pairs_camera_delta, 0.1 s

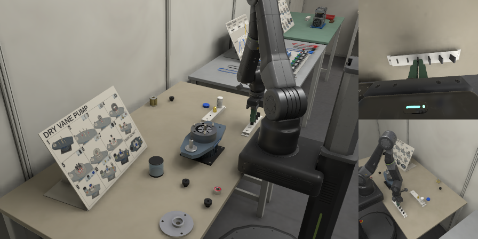R 353 -2 1577, -2 88 48, 50 -41 76, 3. Base. Camera 799, 1 -88 -48

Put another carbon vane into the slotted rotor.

position x=-1 y=+0 z=-1 rotation rx=+0.1 ry=+0.0 rz=+0.0 grip=-3 | base forward=+0 left=+0 turn_left=+0.0
